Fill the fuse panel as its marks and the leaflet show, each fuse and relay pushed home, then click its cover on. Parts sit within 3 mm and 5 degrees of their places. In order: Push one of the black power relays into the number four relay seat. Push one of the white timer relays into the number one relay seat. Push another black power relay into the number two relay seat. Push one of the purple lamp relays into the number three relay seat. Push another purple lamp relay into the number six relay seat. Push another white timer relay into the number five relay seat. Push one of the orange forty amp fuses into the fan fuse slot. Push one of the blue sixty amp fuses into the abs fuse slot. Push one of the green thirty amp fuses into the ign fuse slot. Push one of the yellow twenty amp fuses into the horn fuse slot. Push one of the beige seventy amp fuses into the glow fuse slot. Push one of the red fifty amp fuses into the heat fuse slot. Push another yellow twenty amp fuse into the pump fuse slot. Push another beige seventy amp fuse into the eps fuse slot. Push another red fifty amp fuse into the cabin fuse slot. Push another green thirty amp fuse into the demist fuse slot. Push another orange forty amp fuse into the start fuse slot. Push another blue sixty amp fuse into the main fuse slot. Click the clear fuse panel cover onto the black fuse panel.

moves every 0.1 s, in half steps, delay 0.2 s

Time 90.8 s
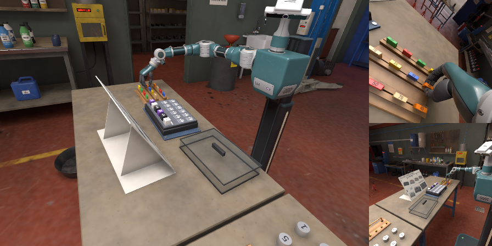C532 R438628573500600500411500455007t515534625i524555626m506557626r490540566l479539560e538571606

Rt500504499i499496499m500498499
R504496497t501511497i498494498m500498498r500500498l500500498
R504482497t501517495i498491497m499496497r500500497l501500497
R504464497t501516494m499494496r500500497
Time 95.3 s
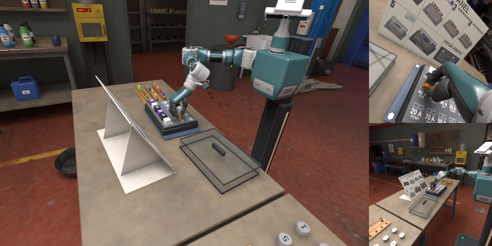C532 R494618455501600497408500461004t515535624i523553626m506555625r490543556l478542551e510572550

R502506500
hold
hold
R504510499t504522491i498488495m500490495r500500501
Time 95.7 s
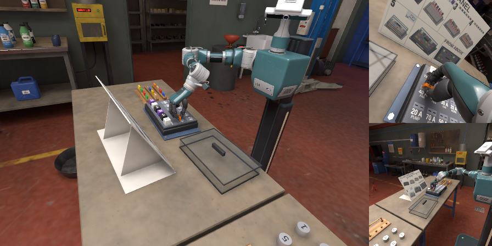C532 R494619455501600497408500461004t515535624i523553626m506555625r490543556l478542551e510572550

R504518499t505530487i496484493m499487493
R504524499m499486493
R504526499i497483493r500500499
R502526502i500482492
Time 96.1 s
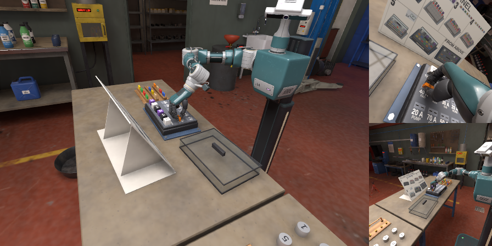C532 R495620455501600496408499460003t514536624i520554626m506555625r490543557l478542551e510573550

Ri497484493
hold
Rt505530486i501483492
hold
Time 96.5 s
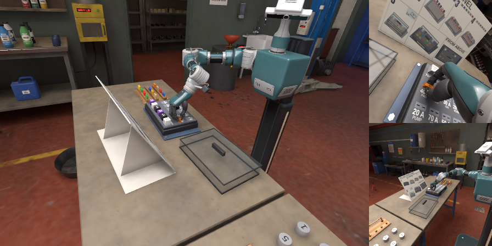C532 R494622455501600497408499461003t514535624i518553625m508554624r490543556l478542551e510574550

hold
R504508501t503517495i502489496m499494498
R504502501t500501500i500501500m500501500
Rt500499500i500502500m500501500e500496502
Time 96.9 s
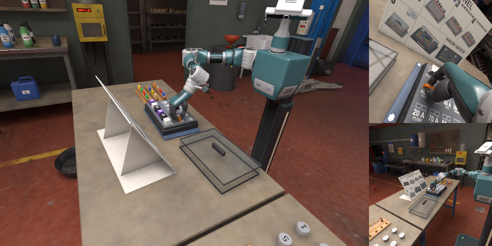C532 R494622455501600497408499460003t514534624i518552625m508553624r490543556l478542551e510574550

Ri499502500m501502500
Rt500499499i499503500m501502500
R504496499t500499500i499504501m501503500r500500501
R502484500t501492500i501512500m500510500r500499502l500500503
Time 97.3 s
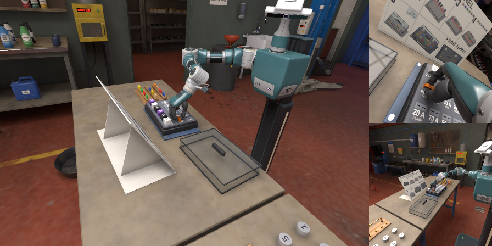C532 R494622455501600497408500461008t514532624i518554625m508556624r490543556l478542551e510573550

R502470502t501491501i501513501m500512501r500498506l500499504
R498456516t501495500i503512500m499509501r500499503l500499504
R491450536r500497504l501497504
R483464565i503503500m499501500r500498504l501498503e509478565
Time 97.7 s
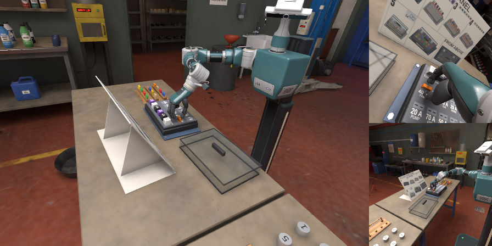C532 R494615458501600497408500461028t515524624i520567626m507568625r490541561l478541555e510571552

R476484588502498500500i503501500l501499503
R474496597
R474500597500498500500r500501502
R474502597500498500500l500500501
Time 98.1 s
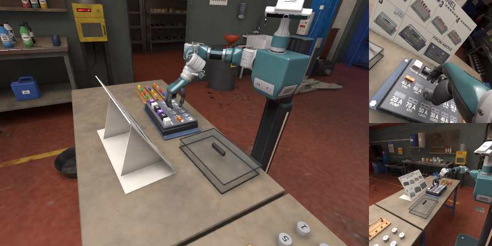C532 R489612474501600498408500460029t515525624i524569626m506569625r490539564l479539559e514568569

R474502597502498500500
R474502597502498502500
R474502597502498502500e552494579
R474502597502498500500
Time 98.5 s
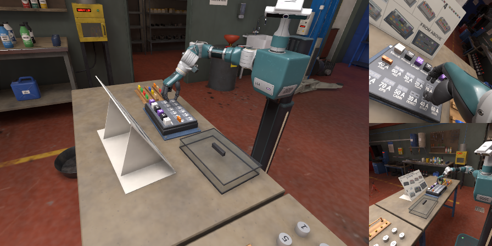C532 R483613496500600498409500458029t515525624i524569625m506569625r490540566l479539560e523570588

R472500597502498500500
R472502599500498500500
R474502599500498500500
R474504597502498502500
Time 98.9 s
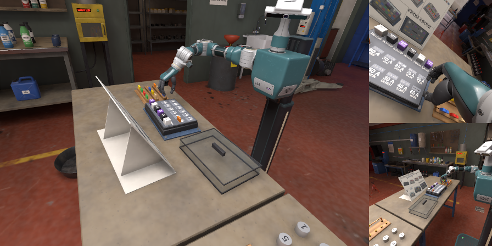C532 R475613520501600499410500457029t515525624i524569625m506569625r490540566l479539560e536569603

R473506593502498502500
R478516582
R483526565
R491532538
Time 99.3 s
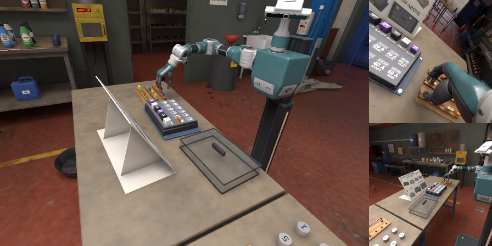C532 R470615538500600500410500456029t515525624i524569625m506569625r490540566l479539560e546569612

R498530514500498500500
R502520502
hold
hold
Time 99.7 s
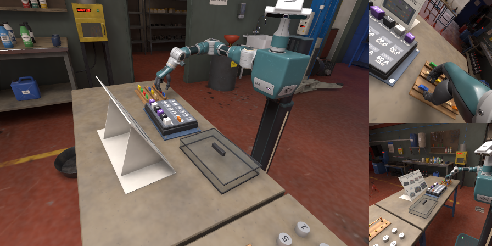C532 R469622543500600500411500455029t515525624i524569625m506569625r490540566l479539560e549569613

hold
R502510498500502500500t500504500i500495500m500495500
R502524498
R502528498t500504500i500494500m500495500
R502524500t500504500i500494500m500495500
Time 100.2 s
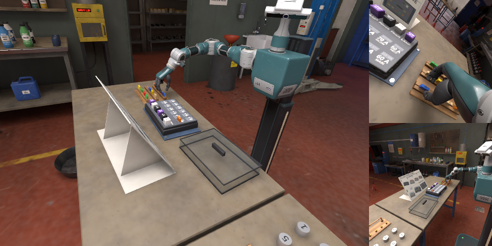C532 R469623543500600500411500455025t515527624i524566626m506566625r490540566l479539560e548569613

R504514499i500494500m500495500
R504504499t500503500i500494500m500495500
Rt500504500i500494500m500495500
Rt500504500i500494500m500495500
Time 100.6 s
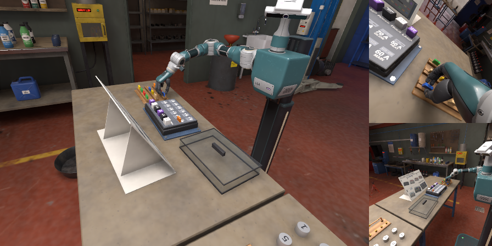C532 R469628543500600500411500455013t515531624i524559626m506560625r490540566l479539560e548570613

Rt500504500i500494500m500495500
Rt500499500i499499499
Rt500506498i498496498m500498498l500500499
R504496499t501512496i498494497m499496497r500500497l500500498
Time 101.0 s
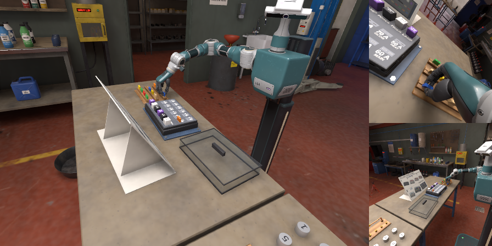C532 R469628543500600500411500455006t515533625i525554627m507555626r490540566l479539560e548570613

R502482500t501516495i499492497m499495497l501500497
R502464498r500500497
R505440491i498492497m500494497r500500497l501501497
R507424479r500500497
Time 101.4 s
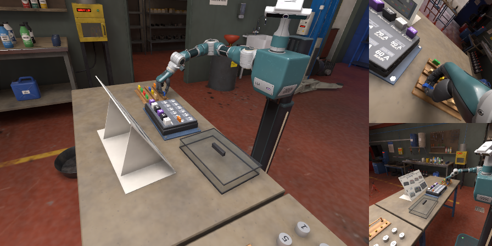C532 R469624543500600500410500455004t515535624i524554626m506555625r490540563l479539557e548569613

R515428449r500500497l500500498
R523442422r500500497l500500498
R528466403
R531486394r500501498l500501498
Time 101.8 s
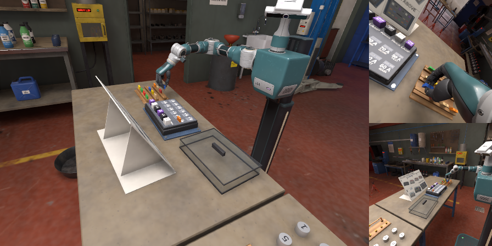C532 R471611536500600500410500455004t515535624i524554626m507555625r490540560l479539554e544569610

R533496392
R533500392
R533500392500500502500t502513496r499501499l500501499
R533500392
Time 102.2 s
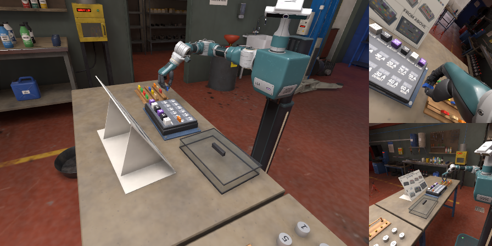C532 R477608510500600500410500455004t515535624i524554626m507555625r491541557l479540552e531570598

R533498392
R533498392r500501499
R533498392
R533502396498498500500
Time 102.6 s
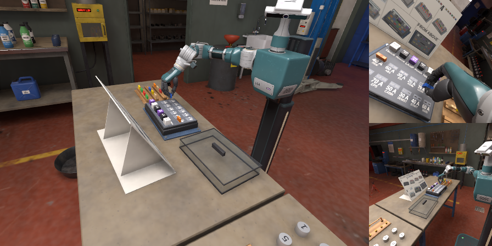C532 R483608490500600500410500456004t515535624i524554626m507555625r490542557l478541551e518572579

R527516409
R522532430e481466440
R515538462e491468467
R506532489e499498490
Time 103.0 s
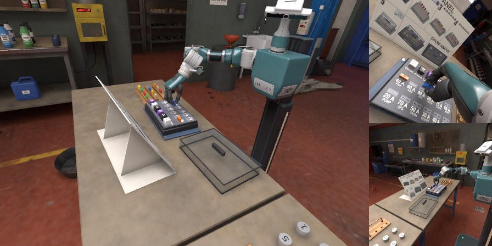C532 R489612467500600499411500455004t515535624i524554626m507555625r490542556l478541551e512571562

R504524501e500508502
hold
hold
hold
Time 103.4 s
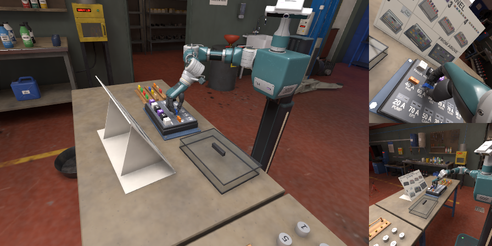C532 R490617465500600499411499455004t515535624i524554626m507555625r490542556l478541551e511570561

R502500498502502500500
R499502496504506497500
R499502496503506495500
R501502496501504496500
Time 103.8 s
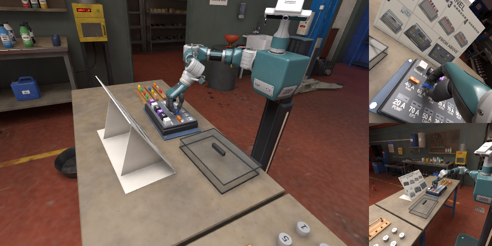C532 R490617465500600500410500456004t515535624i524554626m507555625r490542556l478541551e511570560

R502502498
R502506500
R502508500
R502508500
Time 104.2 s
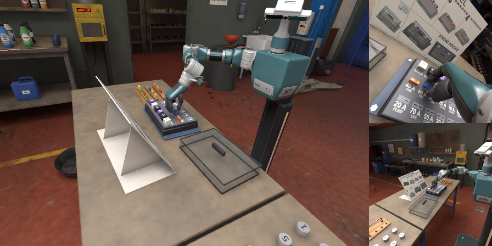C532 R490618465503600501409503458004t515535624i524554626m507555625r490542556l478541551e511570559

hold
hold
R504498499e500492502
R504492501
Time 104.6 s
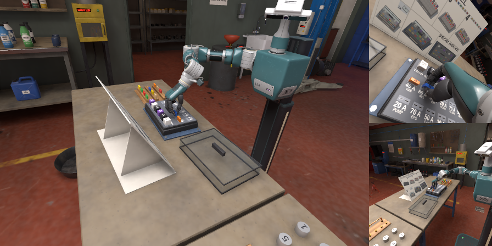C532 R489618465502600500409502458004t515535624i524554626m507554625r490542556l478541551e511570559

R504492499
hold
R502496500
hold
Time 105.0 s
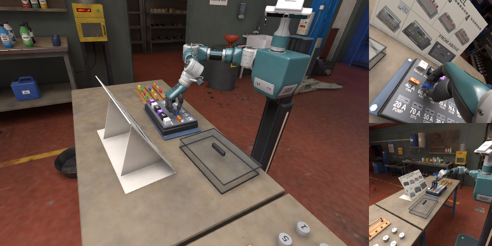C532 R490617465503600501409503458004t515535624i524554626m507554625r490542556l478541551e511569559

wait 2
R502500500498502502500
R502504502
R504508501
R504508499
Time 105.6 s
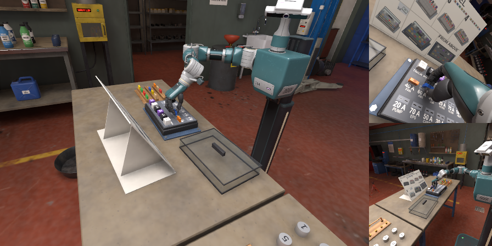C532 R489617465502600500409502459004t515535624i524554626m507554625r490542556l478541551e511569559

R504508497
hold
R502504500
hold
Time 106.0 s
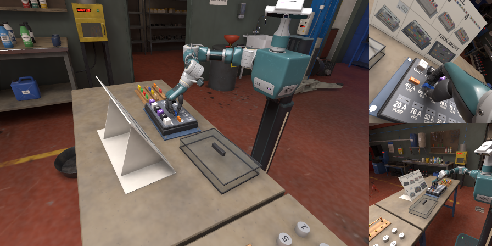C532 R490619465502600500409501459004t515535624i524554626m507554625r490542556l478541551e511570559

hold
R502510500t503517494i498491497m499493497r500501500
R504518499t504527488i497486494m499489494
R504524499t504529486i496485493m499487493
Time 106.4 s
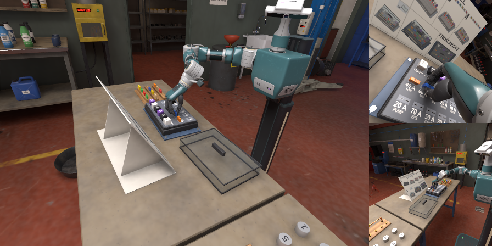C532 R489619465502600500409501459004t515535624i524554626m507554625r490542556l478541551e511570559

R504526499t504529487
hold
Ri498484493
R502514502
